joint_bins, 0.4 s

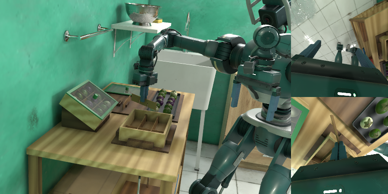R joints 108 74 -113 111 -87 83 -61, 402 -365 870, -1 0 -100, -99 -11 1, 2. L joints 111 45 -92 93 -75 101 -131, 476 223 1030, 0 0 -100, 0 -100 0, 110. Torso joints 317. Base. Camera 1286 724 1318, -61 -74 -30, -79 61 9

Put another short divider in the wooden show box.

124 92 127 118 135 118 97 0 128 128 128 128 128 128 128 255 128 128 128 128
